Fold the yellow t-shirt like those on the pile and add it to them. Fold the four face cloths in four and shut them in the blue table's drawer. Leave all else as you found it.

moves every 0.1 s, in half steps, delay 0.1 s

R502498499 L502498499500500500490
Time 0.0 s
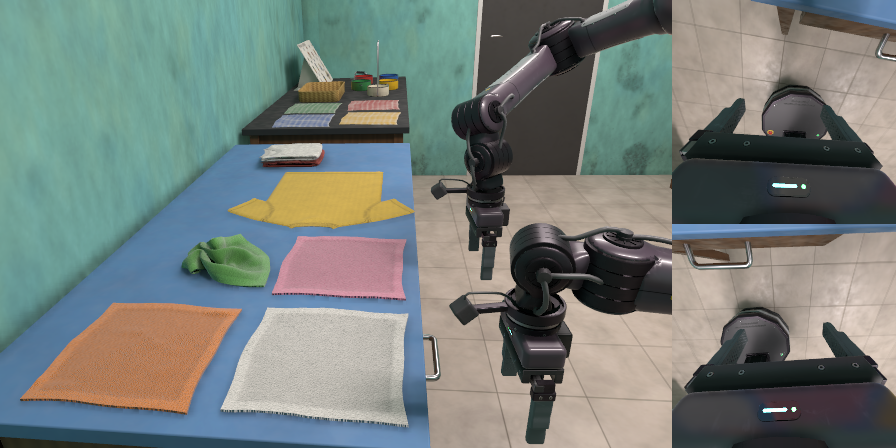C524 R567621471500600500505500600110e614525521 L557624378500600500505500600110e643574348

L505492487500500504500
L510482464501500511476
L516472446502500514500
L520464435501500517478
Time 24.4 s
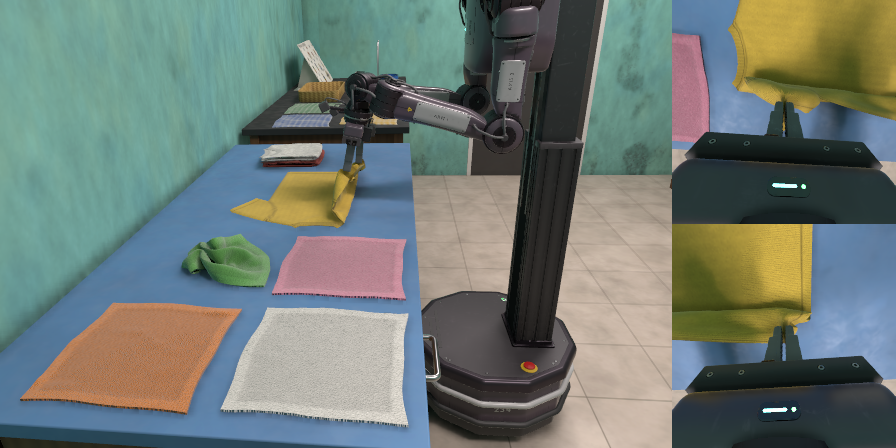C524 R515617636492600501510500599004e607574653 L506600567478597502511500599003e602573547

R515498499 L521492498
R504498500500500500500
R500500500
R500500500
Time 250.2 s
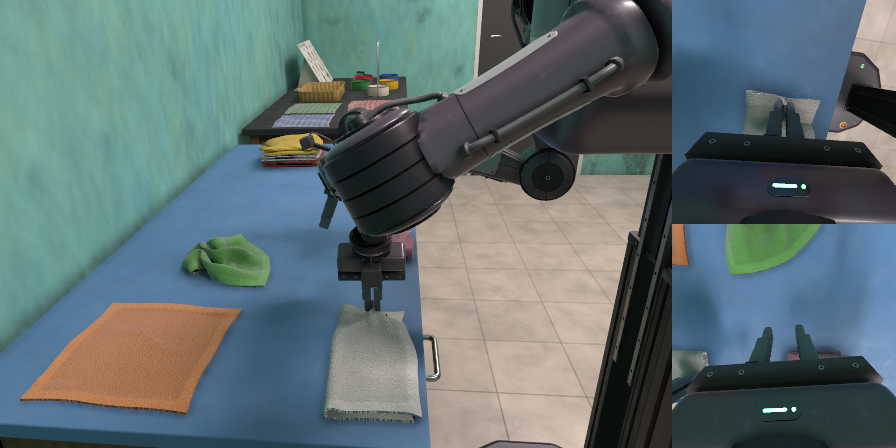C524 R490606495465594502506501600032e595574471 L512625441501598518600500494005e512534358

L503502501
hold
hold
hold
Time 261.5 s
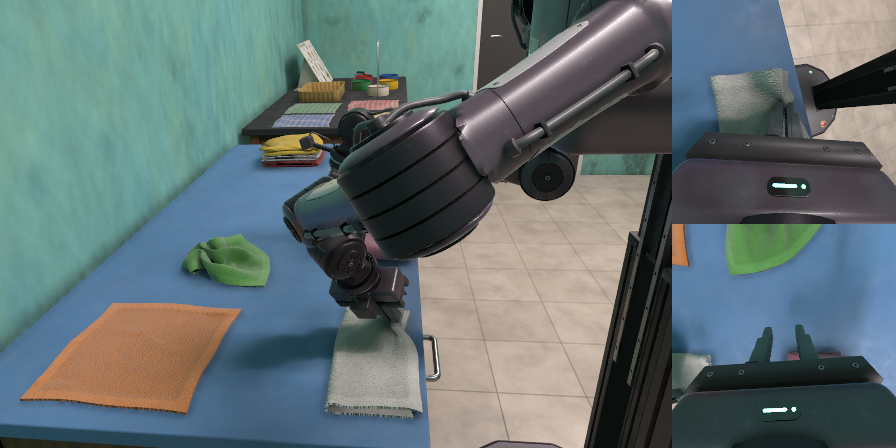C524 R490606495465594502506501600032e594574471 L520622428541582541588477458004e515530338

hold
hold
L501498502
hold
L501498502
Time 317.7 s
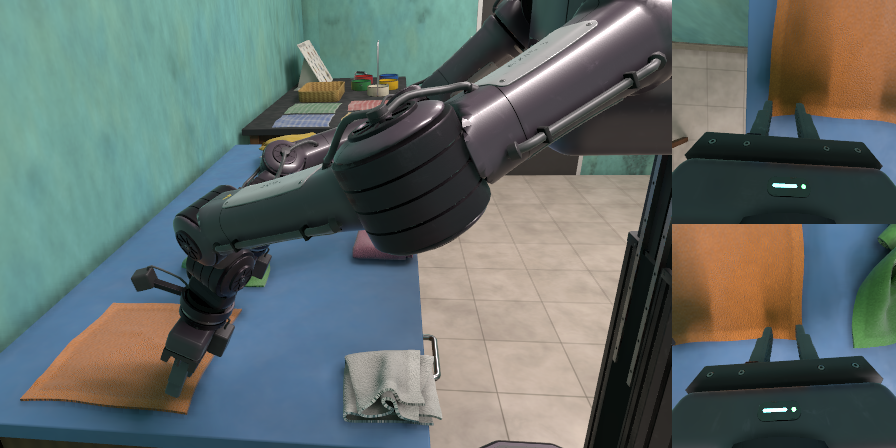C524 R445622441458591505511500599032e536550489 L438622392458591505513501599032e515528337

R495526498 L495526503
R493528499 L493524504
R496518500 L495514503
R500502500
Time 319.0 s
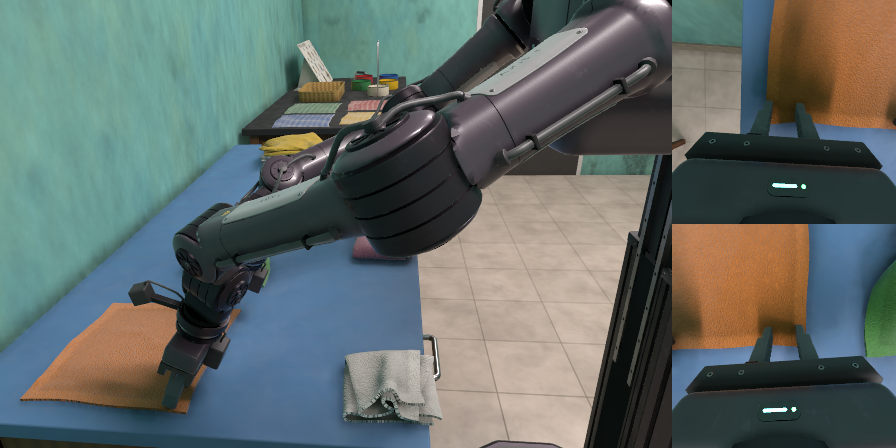C524 R443628441458591505511500599032e535549486 L436628392458591505513501599032e514531341

R503502496500500500490 L503502505500500500490
R503504496 L504504507500500500490
R503504496 L503504505500500500490
R503504498500502500490 L503504505
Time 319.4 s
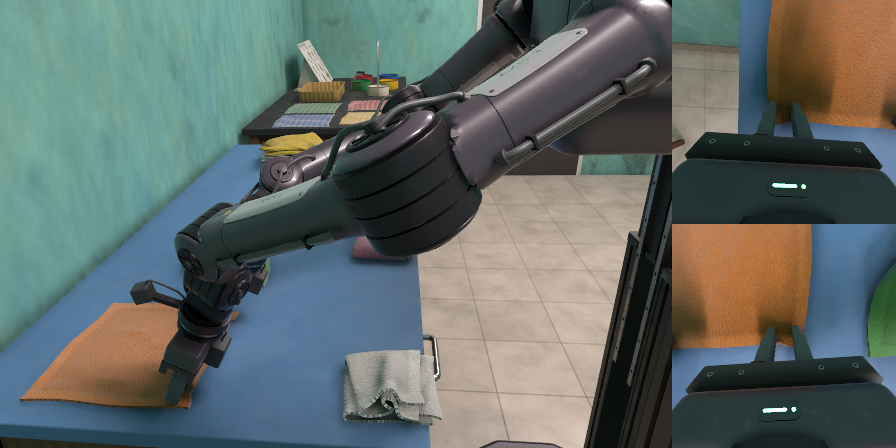C524 R443628440458591505511500599023e535549485 L436628394458591505513500599012e514531342

R503504496500502500490 L502504503499500498494
R502504499500500500493 L503504505499500498494
R503504496500500500494 L503504505
R503504498502500499495 L503504505
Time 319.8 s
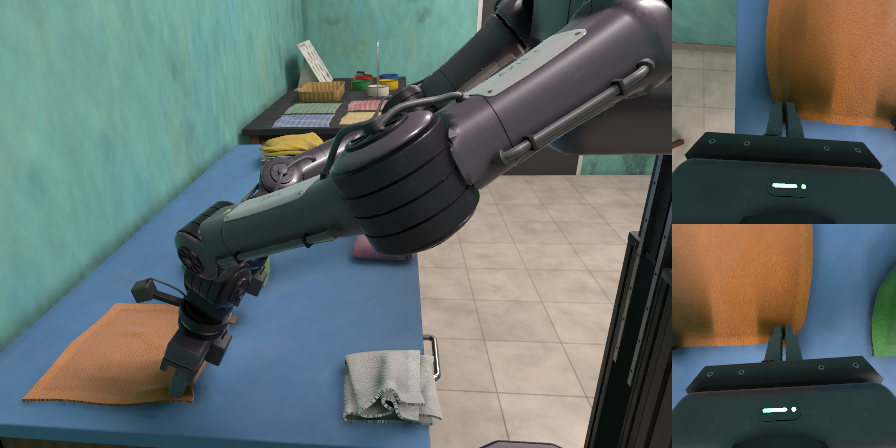C524 R443628438457590505512500599004e535549484 L436628395458591505513501599005e514531343

R503506498 L504506507
R503506498499500498500
L504504503
hold
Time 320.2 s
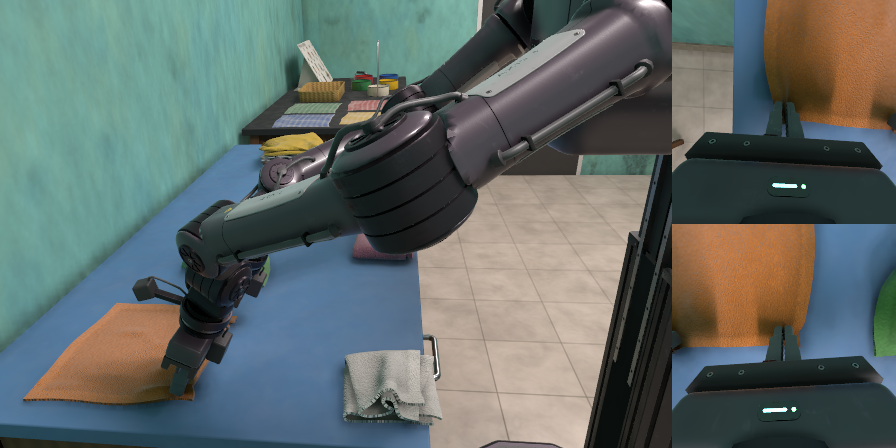C524 R443628438458590505512500599002e534549483 L436628395458591505513501599005e514531344

L503506501
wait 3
R505492502500500500500 L505490502500500500500
R508476502501500502500 L507476501499500503500
R508462502500500504500 L507462501500498504500
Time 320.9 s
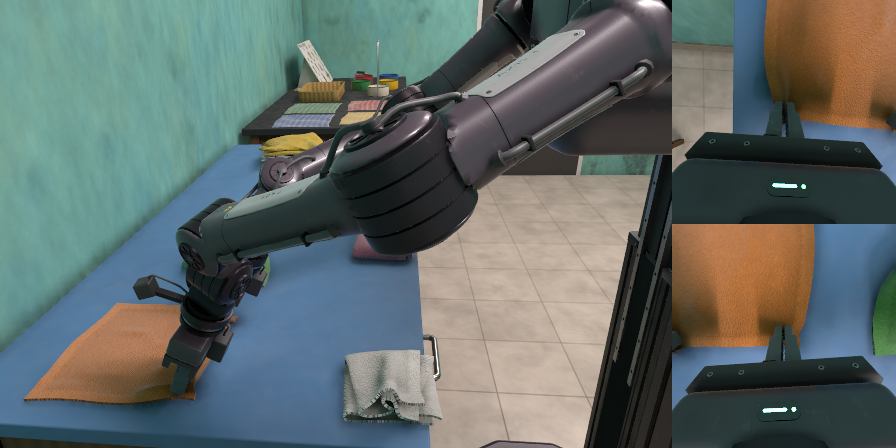C524 R443626438457590505512500599002e535549485 L437626395458590505513501599005e514531342

R510454501500500504500 L512452500501500506500
R514452501500500504500 L513450499501500506500
R516448500501500506500 L515450498500500504500
R518448499501500506500 L516446500500500504500e502478478
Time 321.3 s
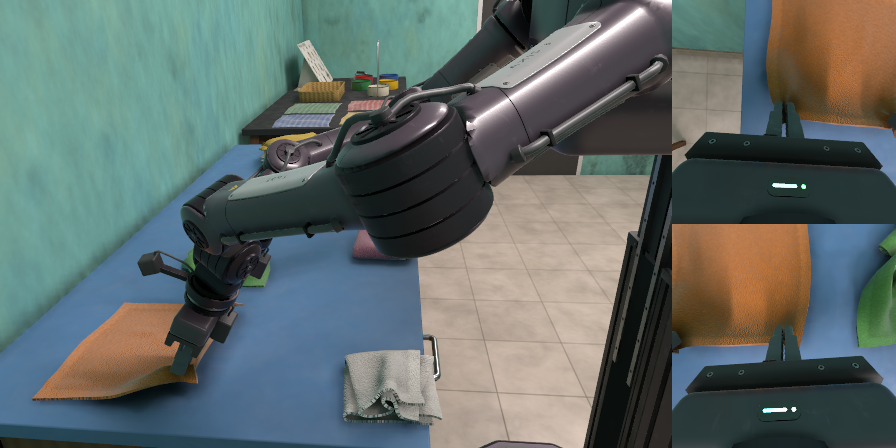C524 R446616438454588505511500599002e538551490 L439616395454589505513501599005e516527335

R519446501500500504500 L520444498500500504500e503476476
R522444499500500504500 L525442500501500506500e506480474
R527442499501500506500 L529442498501498506500
R530440500501502506500 L531440499501498506500
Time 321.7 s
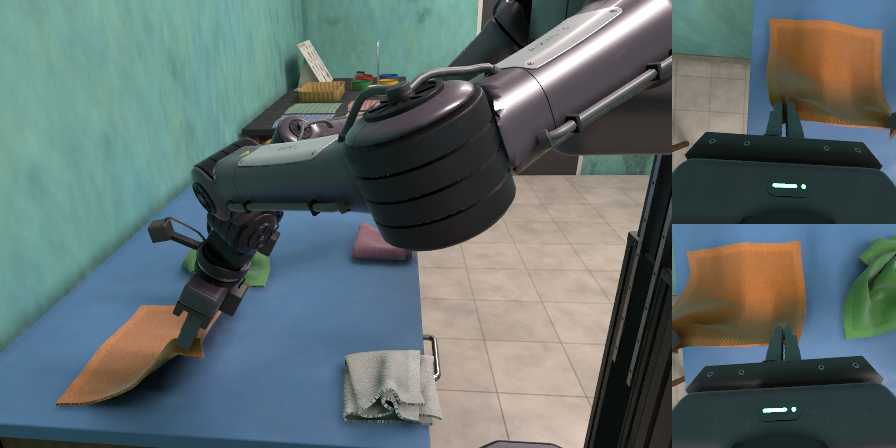C524 R450603437450586506511500599002e541553494 L444603395450586506512501599005e518522328

R534442499501502506500e513510502 L536442498501500506500
R537444498501500506500 L537442498501500506500
R539444497501500506500 L539442497501500506500
R542446497501500506500 L545446498501500506500
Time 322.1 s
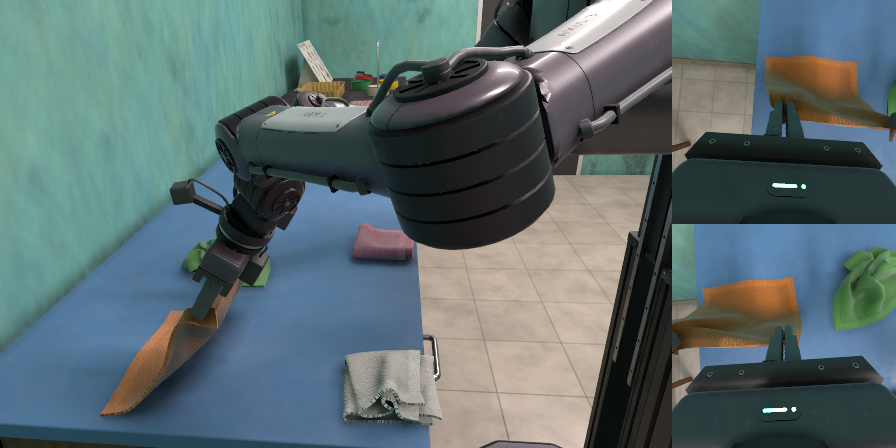C524 R458591437446584506511500599002e546557493 L452590394446584507512500599005e521519321

R544446496501500506500 L546448497499498507500
R545448495501500506500 L548450496499500507500e509482484
R548452496501500506500 L548452496501500506500e509478484
R549456498501500506500 L549454498501500506500
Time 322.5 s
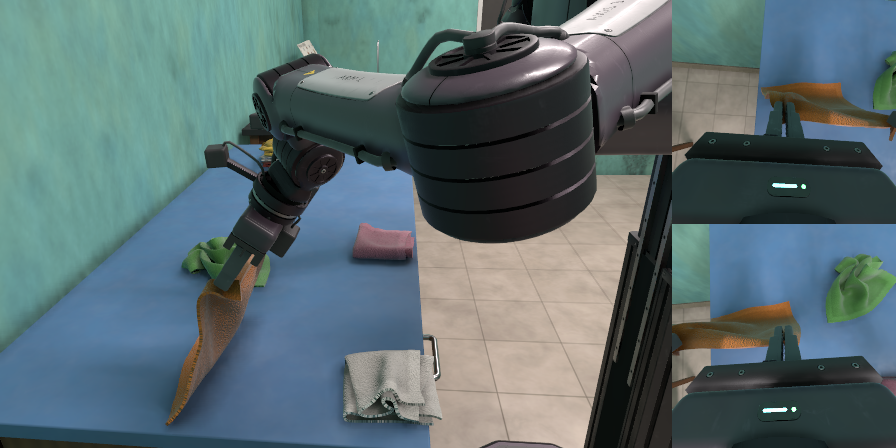C524 R468580436442581506511500599002e555565486 L462579393441581507512500599005e524515316

R549458498501502506500 L549458498501500506500
R546460497501502506500 L549460498501498506500
R546462497501500506500 L546464497500498504500
R545466498501500506500 L545466498498500505500e496480497
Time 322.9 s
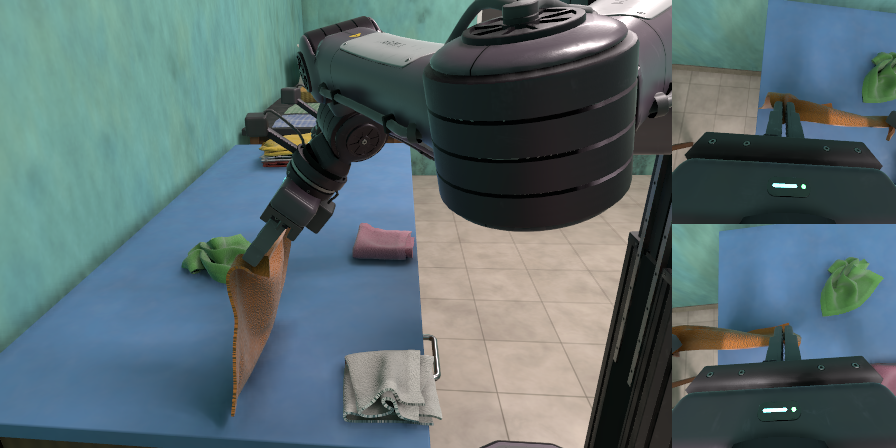C524 R478571435438578507511500599002e564569480 L473571392438578508512500599005e526512313

R543470499501500506500e527510478 L545470498498500505500e495470498
R540472498e524508477 L543472499500500504500e494466501
R537474498502500503500e522508486 L538476499500498504500e492468502
R535478497500500504500e516506491 L533480498e491468505
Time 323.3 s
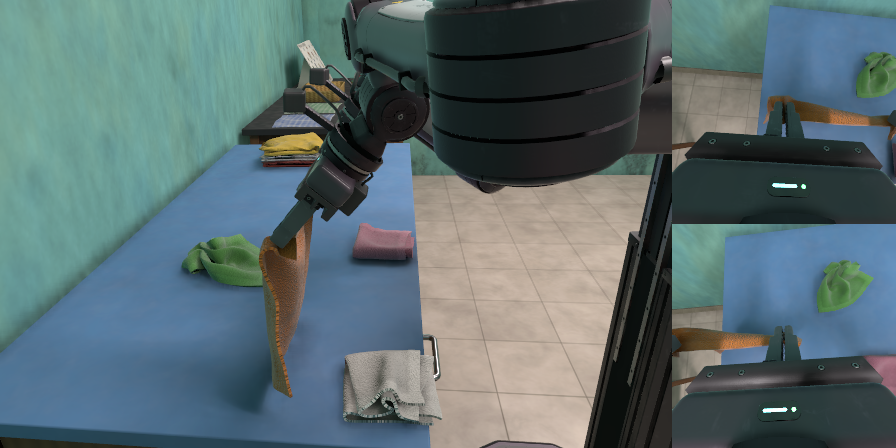C524 R487565434435576507511500599002e570571476 L482565391434575508511500599005e525505313

R530484500 L529484498501500502500e496468500
R517490502e507502496 L519490501e498480501
Re498494505
R501498502501500502500 L502498503
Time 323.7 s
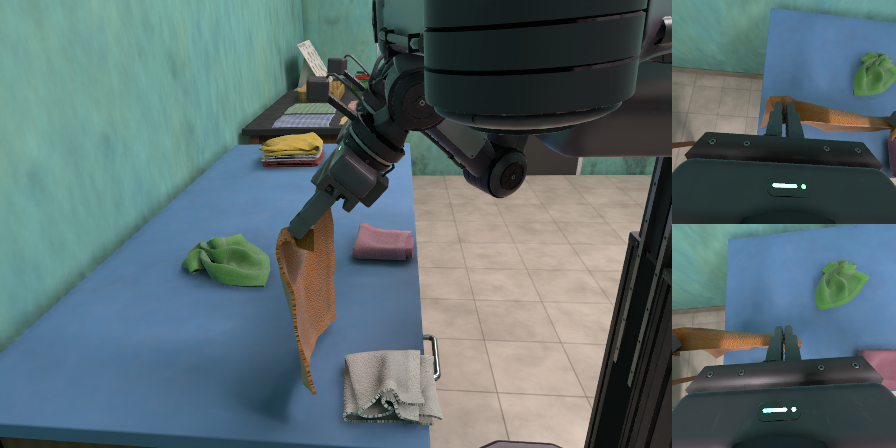C524 R490562434434575507511500599002e572572475 L485562391434575508511499599005e524501313

L501500502
hold
hold
hold
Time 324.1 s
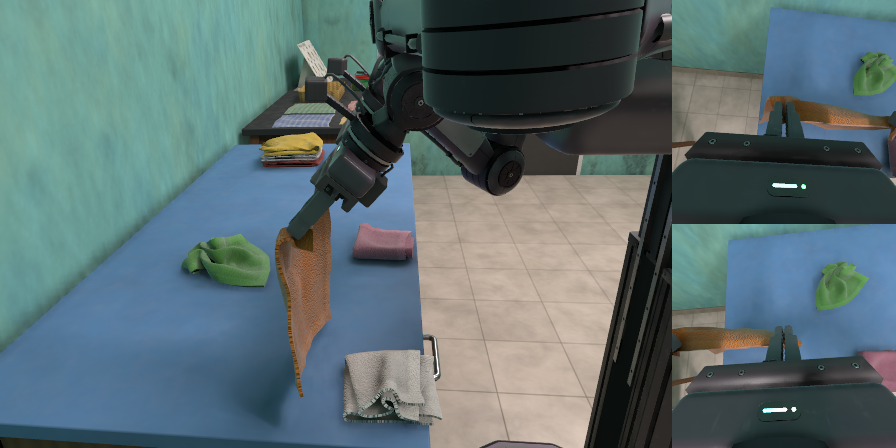C524 R490563434434574507511500599002e572572476 L485563391434575508511499599005e524501313

hold
hold
hold
hold
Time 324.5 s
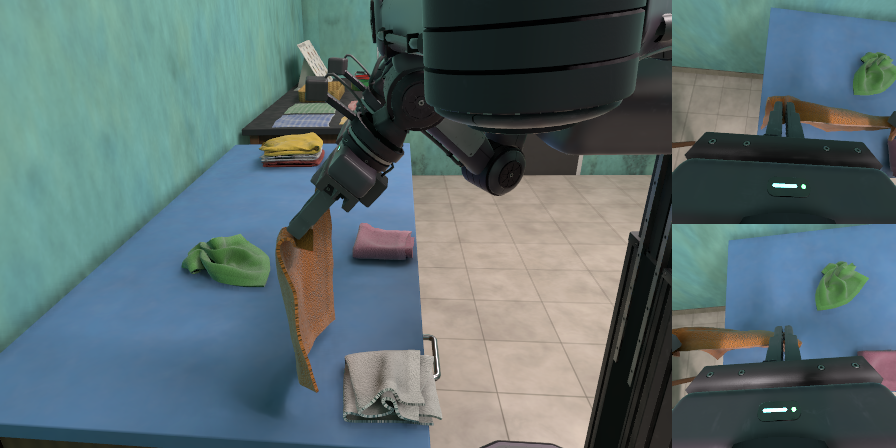C524 R490563434434574507511500599002e572572476 L485563391434575508511499599005e524501313

hold
hold
hold
hold
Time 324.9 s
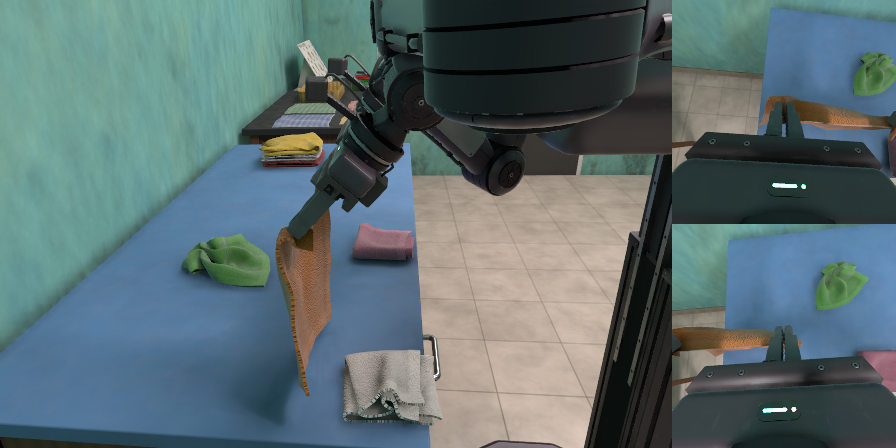C524 R490563434434574507511500599002e572572476 L485563391434575508511499599005e524501313

hold
hold
hold
hold
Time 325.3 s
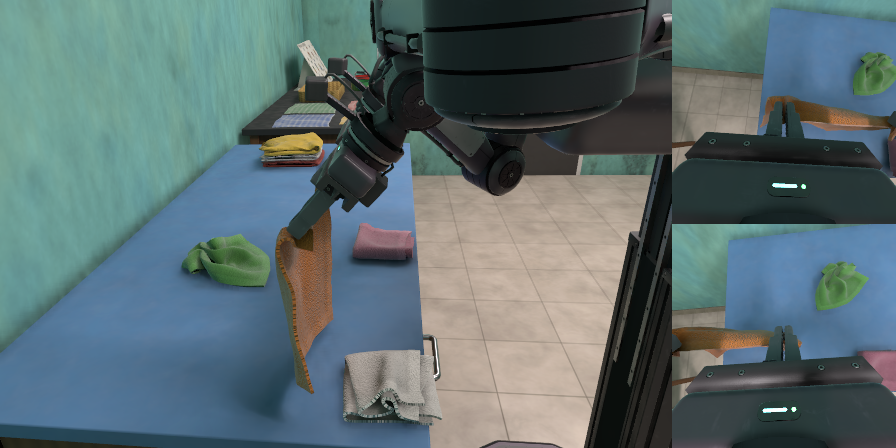C524 R490563434434574507511500599002e572572476 L485563391434575508511499599005e524501313

hold
hold
hold
hold
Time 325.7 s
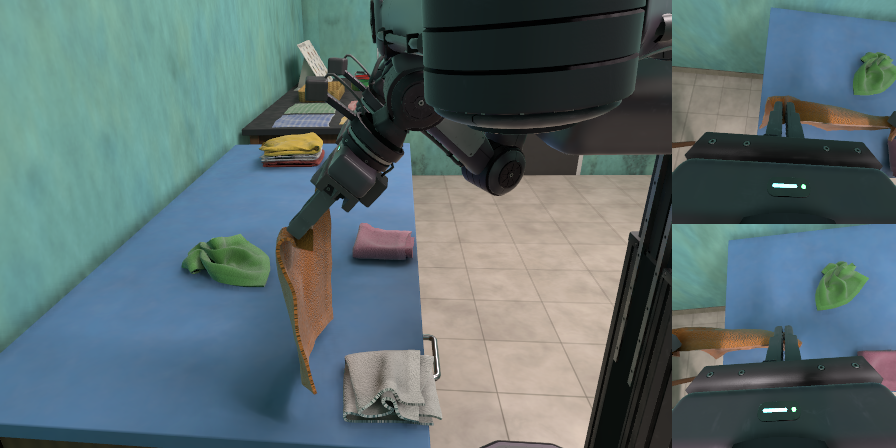C524 R490563434434574507511500599002e572572476 L485563391434575508511499599005e524501313

hold
hold
hold
hold
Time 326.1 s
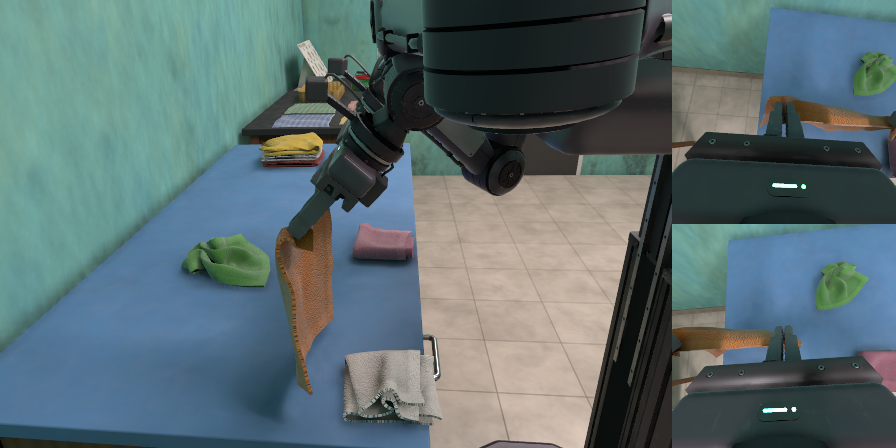C524 R490563434434574507511500599002e572572476 L485563391434575508511499599005e524501313

hold
hold
hold
hold
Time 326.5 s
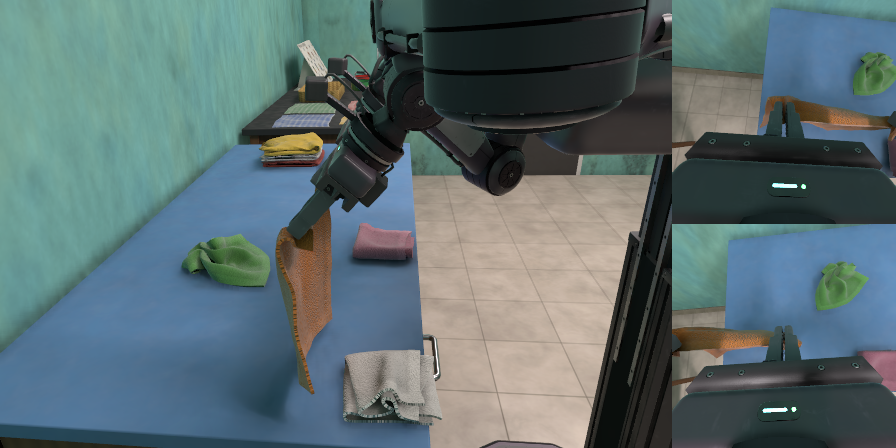C524 R490563434434574507511500599002e572572476 L485563391434575508511499599005e524501313

hold
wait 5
R502504503 L501506506
R500510509499500498500 L501516511499500498500
R500512512500500496500 L502524512
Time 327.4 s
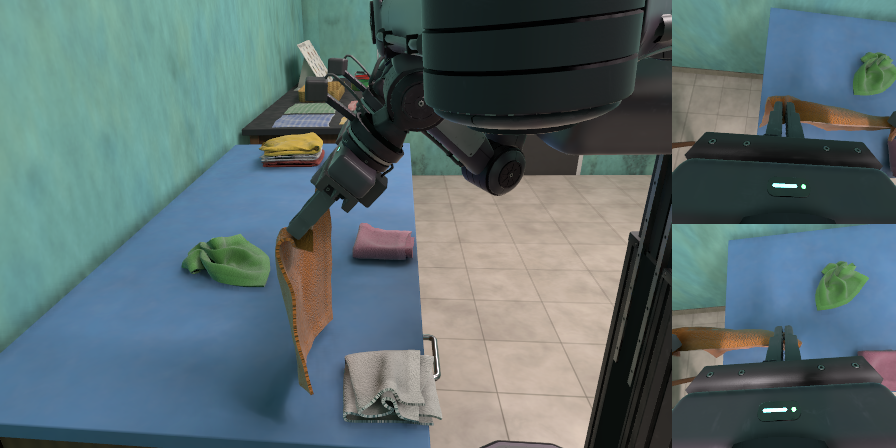C524 R490563434434575508511500599002e572572477 L485564391434575508511499599005e523502314

R500514512 L501526513498500497500
R500516512499502498500 L501528513
R496518514498500497500 L499528514500500496500
R493520513499500494500 L495530512500500496500
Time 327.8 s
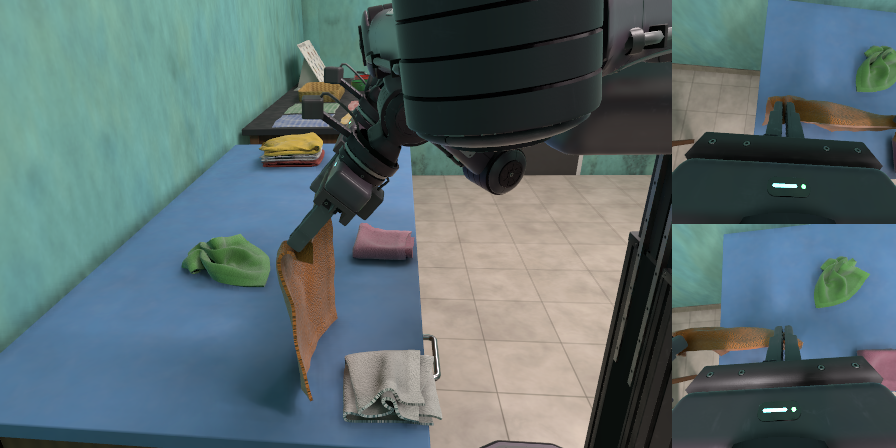C524 R489567436436576507512500599002e573572479 L484570394436577507511500599005e521505317

R492522511500500496500 L492530511500500496500
R489524509500500496500e492498507 L490530510500500496500
R486526508500500496500e488496507 L484528509500500496500
R482528505500500496500 L482526505498500497500
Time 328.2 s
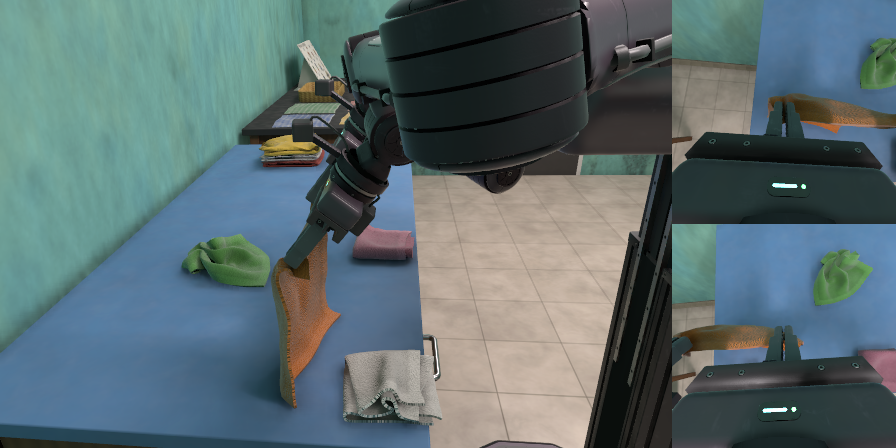C524 R487572438439579507511500599002e572572480 L482577396439579507511500599005e521508318

R480528504500500496500 L480524504498500497500
R478530505499500494500 L478526505499500494500e496504505
R475530505499500494500 L477526504e497502504
R474528503498500497500 L475522505500500496500
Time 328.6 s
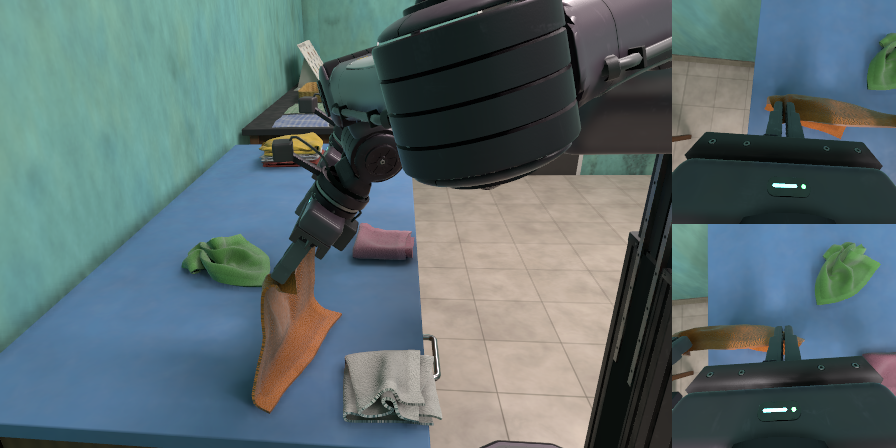C524 R481579439443582507511500599002e568570483 L476584397442581506511501599005e520509319

R474526503498500497500 L477522504499500494500
R473526506499500494500 L477522504500500496500
R475526505499500494500 L477524504500502496500
R477526504500500496500 L481524503500502496500
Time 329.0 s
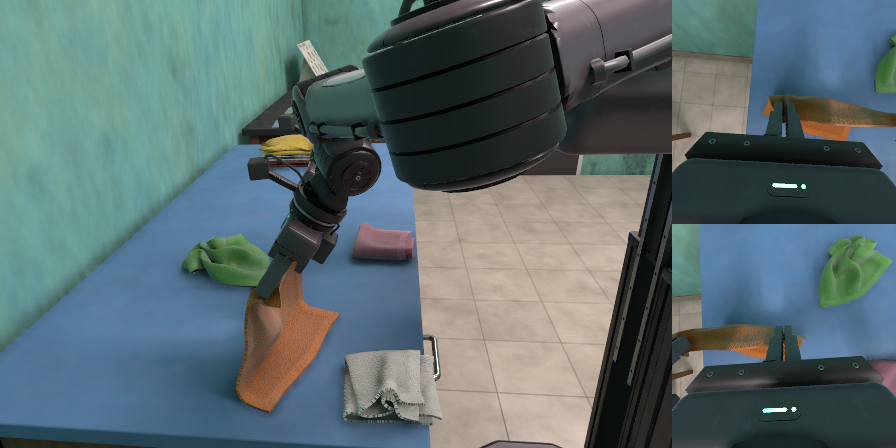C524 R475586440446584506512500599002e562568487 L471589397445584506511501599005e519511321

R478526505500500496500 L484524504500500496500
R481526506498500497500 L484524504500500496500
R484526504498500497500 L486522503500500496500
R486526503500500496500 L490520503500500496500
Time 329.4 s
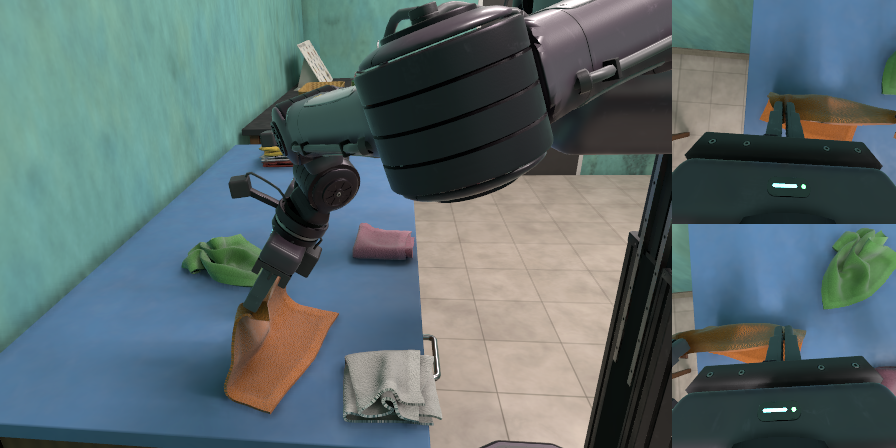C524 R470592441449586506512500599002e557565491 L466595398449586506512501599005e518513323

R488524502500500496500 L492522502500500496500
R492524502498500497500 L492520502500500496500
R492522502498500497500 L495518503e493502516
R494520501 L497516504499500498500
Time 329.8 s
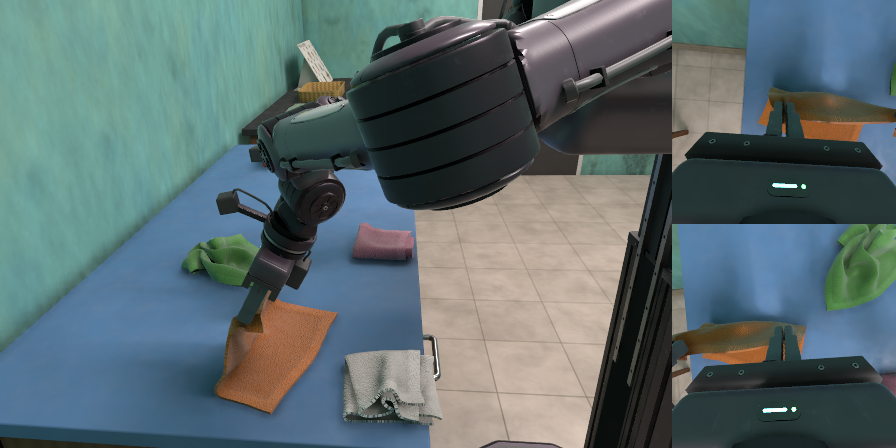C524 R467598441452588506512500599002e554562494 L464600398452587505512500599005e517515325

R495516503499500498500 L497512502499500498500
R499510503 L498506501
R501502502
L503498501
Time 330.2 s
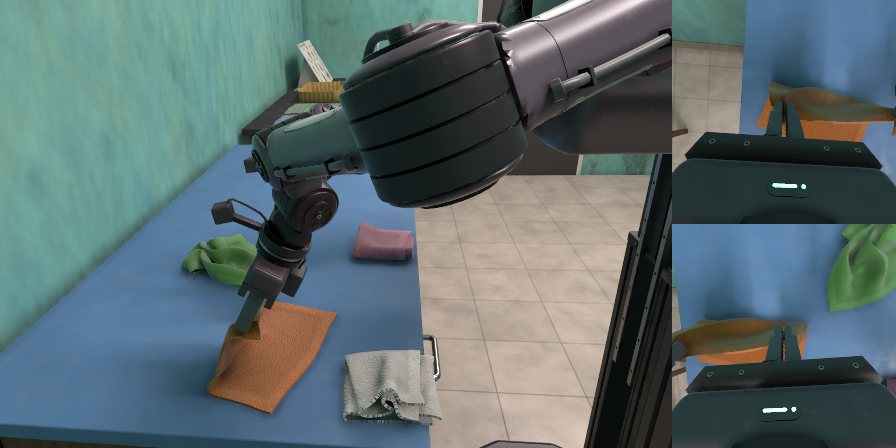C524 R465601441453588505512500599002e553561495 L463602398453588505512501599005e516515326

hold
hold
hold
R511506499499502498500 L502506499499502498500
R519512497501504497500 L502514499499504498500
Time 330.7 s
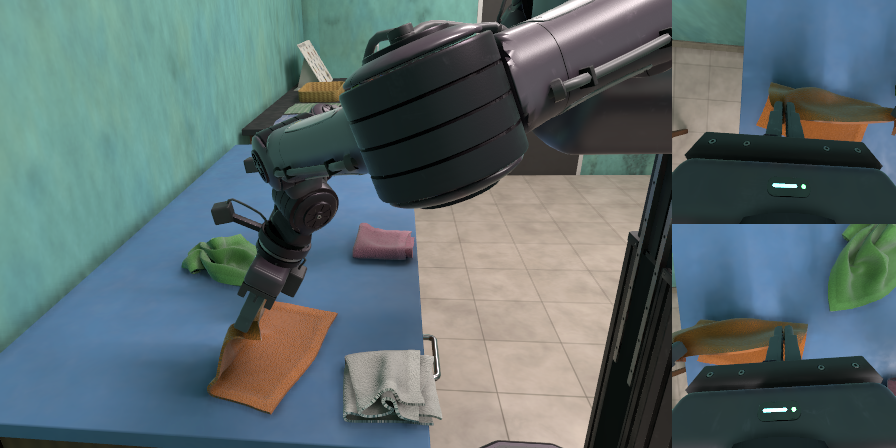C524 R466601441453588505512500599002e553562495 L463603398453588505512501599005e516515326

R522516495501506497500 L502518499501506497500
R525520495498506497500 L502520499500506496500
R529524495498508497500 L503522496498506497500
R529524495500508496500 L503524498498508497500
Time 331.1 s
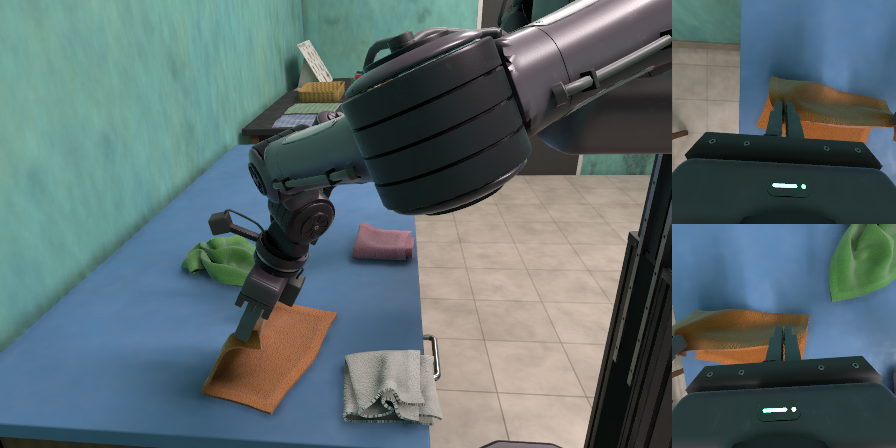C524 R470606440456590507516501599002e556563494 L463607398456589506516501599005e517517326

R531524494500508496500 L505526497500508496500
R532528491500508496500 L507526496500508496500
R530528492500508496500 L510526494499508494500
R528528493497510495500 L511526496500508496500
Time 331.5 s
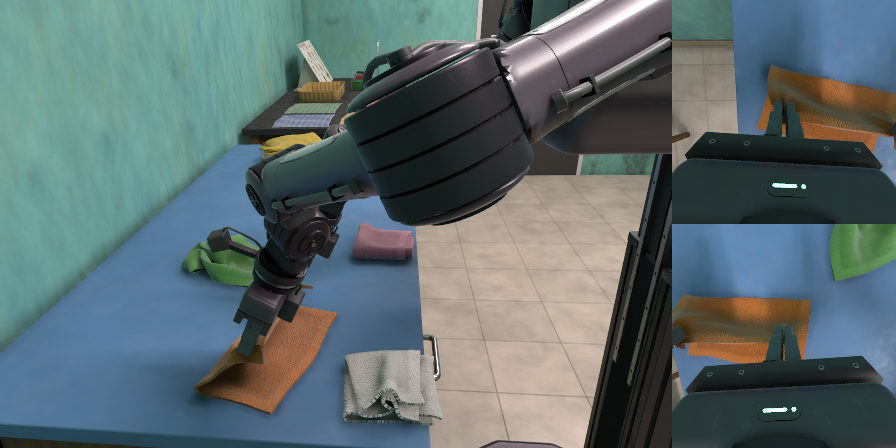C524 R477612438460591509522500598002e559565494 L464613397459591509522501598005e517518326

R527528494497510495500 L514524497500510496500
R527526494500508496500 L518524495498510497500e497500504
R524524494500508496500e497500495 L519522494498508497500e497500504
R522524495498508497500 L519520497500506496500
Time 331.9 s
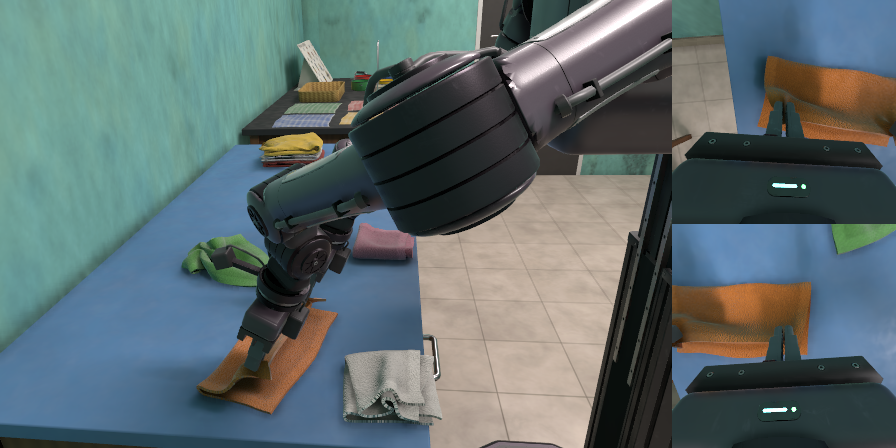C524 R482618436464593511529500596002e560566493 L467619396463592510529501596005e518519326

R519522494498508497500 L518518495500506496500
R520522496500506496500 L518516495498506497500
R516516496500506496500 L519514497498506497500
R514512497 L515512498500506496500
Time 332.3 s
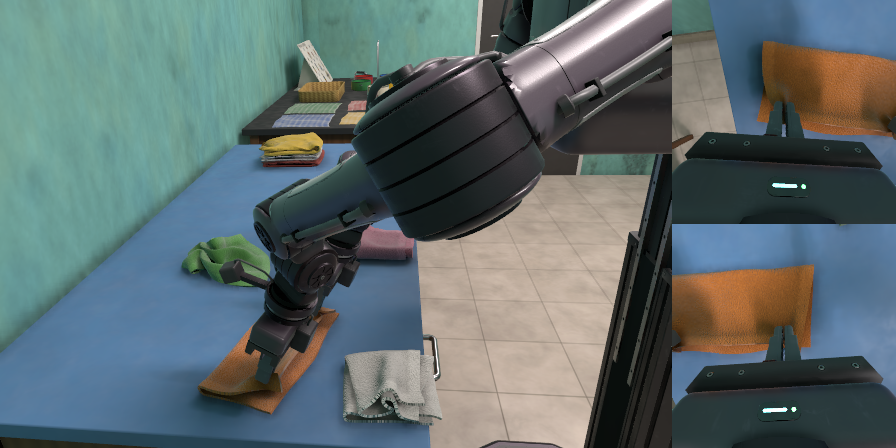C524 R486623435467594512533500594002e561566493 L470623394467594511533500594005e518520325

R509508500499504498500 L508506498
hold
hold
hold
